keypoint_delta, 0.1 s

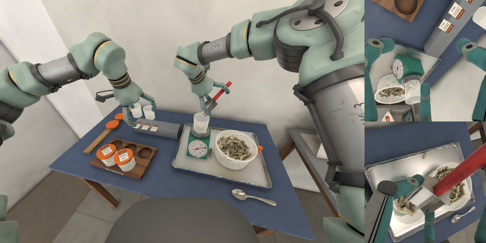R 134 291 504, 50 80 34, 54 2 -84, 89, tips 0 -11 147, 68 41 144, -54 42 145. L -176 298 408, 8 96 27, -74 -13 66, 96, tips 0 56 146, 48 -28 147, -49 -28 146. Base. Head 0 40. Camera 1368, 0 65 76, 100 0 0

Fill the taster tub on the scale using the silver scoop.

R502501500507501489492500513t500522486i498490502m505479502 L500500500497499503504501497t500500500i500500500m500500500 B500500500 E500500
